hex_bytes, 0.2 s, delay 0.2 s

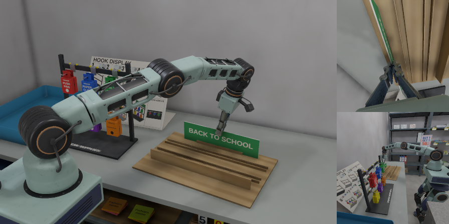R 199 687 1274, -19 96 20, -51 7 -86, 2. Base. Camera 780, 0 43 90, 100 1 0

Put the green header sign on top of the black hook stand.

7E57FD79F800800800FFF800800800
